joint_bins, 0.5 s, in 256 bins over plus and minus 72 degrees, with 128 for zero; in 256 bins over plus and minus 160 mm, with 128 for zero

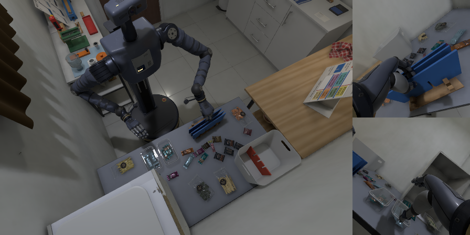R joints -44 33 -10 129 -100 -24 114, 371 -233 153, 79 4 -62, 61 13 78, 96, tips 15 -12 123, 21 106 124, 4 106 125, -13 107 122, -28 104 102. L joints 29 44 -54 114 8 -65 59, 532 170 119, 20 -1 -98, -98 7 -20, 14, tips 15 -33 124, 23 -61 125, 6 -61 125, -10 -40 66, -21 -39 59. Torso joints 741. Base. Camera 830 -277 1274, -34 23 -91, 62 79 -3

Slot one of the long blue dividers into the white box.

128 128 128 128 128 128 128 255 128 128 128 128 128 128 128 128 128 128 128 128 128 128 128 128 128 128 128 128 128 128 6 128 122 128 128 134 128 128 133 128 128 128 128 128 128 128 128 128 128 128
